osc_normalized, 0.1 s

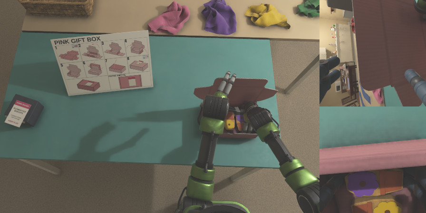R 567 -53 19, -1 0 -100, -100 0 1, 98, tips 0 -58 146, 12 58 147, -12 57 147. L 613 86 285, 80 -38 -46, -42 20 -89, 102, tips 0 60 145, 12 -59 146, -12 -59 147. Base. Camera 132 321 1309, 36 2 -93, 4 -100 0

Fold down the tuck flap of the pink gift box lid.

[0.000, 0.000, 0.000, 0.000, 0.000, 0.000, -0.58, 0.000, 0.000, 0.000, 0.000, 0.006, 0.001, 0.000, 0.000, 0.000, 0.046, -0.010, -0.003, -0.009, -0.014, 0.001, -0.42, 0.000, -0.041, 0.003, 0.000, 0.042, 0.003, 0.000, 0.037, 0.000, 0.000, 0.000, 0.000]
